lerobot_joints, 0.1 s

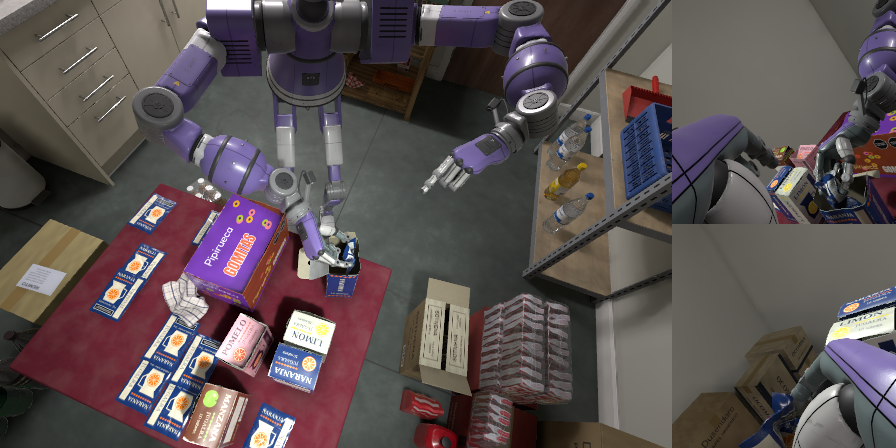R joints -65 146 70 101 -2 -32 170, 614 45 173, 23 86 -45, 97 -26 -1, 21, tips 15 22 124, 14 73 126, 7 43 74, -10 40 66. L joints -25 112 55 91 157 -51 -67, 542 238 321, 18 -38 -91, -38 82 -42, 72, tips 15 12 123, 15 -105 124, 7 -44 74, -10 -40 66. Torso joints 378. Base. Camera 930 -70 877, -49 11 -87, 12 99 7
{"right_j1.pos": -64.8, "right_j2.pos": 146.3, "right_j3.pos": 70.1, "right_j4.pos": 101.1, "right_j5.pos": -2.5, "right_j6.pos": -32.2, "right_j7.pos": 170.0, "right_grip.pos": 22, "right_thumb_x.pos": 14.6, "right_thumb_y.pos": 22.3, "right_thumb_z.pos": 124.5, "right_index_x.pos": 14.3, "right_index_y.pos": 72.6, "right_index_z.pos": 125.6, "right_middle_x.pos": 6.6, "right_middle_y.pos": 43.4, "right_middle_z.pos": 73.7, "right_ring_x.pos": -10.0, "right_ring_y.pos": 39.8, "right_ring_z.pos": 66.3, "left_j1.pos": -24.7, "left_j2.pos": 112.1, "left_j3.pos": 55.1, "left_j4.pos": 91.4, "left_j5.pos": 157.1, "left_j6.pos": -50.6, "left_j7.pos": -67.4, "left_grip.pos": 75, "left_thumb_x.pos": 15.1, "left_thumb_y.pos": 12.3, "left_thumb_z.pos": 123.0, "left_index_x.pos": 15.1, "left_index_y.pos": -105.5, "left_index_z.pos": 123.7, "left_middle_x.pos": 6.6, "left_middle_y.pos": -43.9, "left_middle_z.pos": 74.1, "left_ring_x.pos": -9.9, "left_ring_y.pos": -40.1, "left_ring_z.pos": 66.4, "t1.pos": 378.5, "forward.pos": 0.0, "left.pos": 0.0, "turn_left.pos": 0.0}

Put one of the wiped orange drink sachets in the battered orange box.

{"right_j1.pos": -64.7, "right_j2.pos": 146.3, "right_j3.pos": 70.0, "right_j4.pos": 101.1, "right_j5.pos": -2.4, "right_j6.pos": -32.3, "right_j7.pos": 169.9, "right_grip.pos": 47, "right_thumb_x.pos": 15.6, "right_thumb_y.pos": 1.3, "right_thumb_z.pos": 123.5, "right_index_x.pos": 15.3, "right_index_y.pos": 91.6, "right_index_z.pos": 124.6, "right_middle_x.pos": 6.6, "right_middle_y.pos": 43.5, "right_middle_z.pos": 74.0, "right_ring_x.pos": -9.9, "right_ring_y.pos": 39.8, "right_ring_z.pos": 66.5, "left_j1.pos": -24.7, "left_j2.pos": 112.1, "left_j3.pos": 55.1, "left_j4.pos": 91.4, "left_j5.pos": 157.1, "left_j6.pos": -50.6, "left_j7.pos": -67.4, "left_grip.pos": 75, "left_thumb_x.pos": 15.0, "left_thumb_y.pos": 12.0, "left_thumb_z.pos": 123.1, "left_index_x.pos": 15.5, "left_index_y.pos": -105.7, "left_index_z.pos": 124.2, "left_middle_x.pos": 6.6, "left_middle_y.pos": -43.9, "left_middle_z.pos": 74.0, "left_ring_x.pos": -10.1, "left_ring_y.pos": -40.2, "left_ring_z.pos": 66.2, "t1.pos": 378.5, "forward.pos": 0.0, "left.pos": 0.2, "turn_left.pos": 0.0}
